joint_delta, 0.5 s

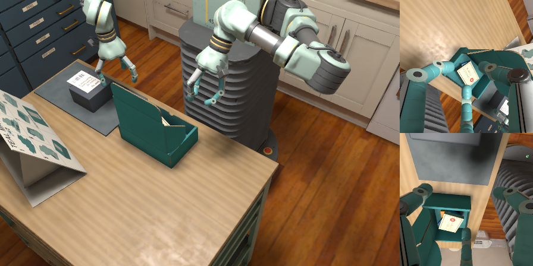R joints 102 49 -95 114 -108 99 59, 446 -198 162, 0 15 -99, -91 41 6, 102, tips 0 -66 147, 47 27 147, -49 29 147. L joints 103 43 -75 130 -137 116 34, 467 153 275, 51 -10 -85, 83 -19 52, 44, tips 0 30 146, 26 -15 147, -26 -15 146. Torso joints 315. Base. Camera 1082 609 1031, -51 -38 -77, -58 81 -1

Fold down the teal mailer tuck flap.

R497528495439508504465500t500500500i500500500m500500500 L646389366475422467230501i500500500m500500500 B500500500
